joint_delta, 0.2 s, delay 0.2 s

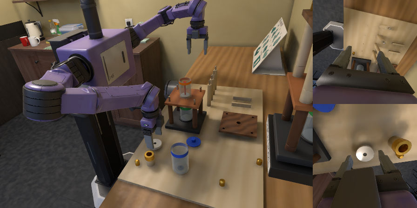R joints 114 57 52 130 -68 -81 91, 379 -197 55, 0 0 -100, 1 -100 0, 76. L joints 121 64 78 112 -28 -124 2, 443 271 263, 0 0 -100, 100 1 0, 73. Torso joints 716. Base. Camera 696 -769 627, -38 76 -53, 92 39 -10

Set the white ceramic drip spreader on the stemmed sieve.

R473488486490459531500500 L500500500501500500500500 B500500500
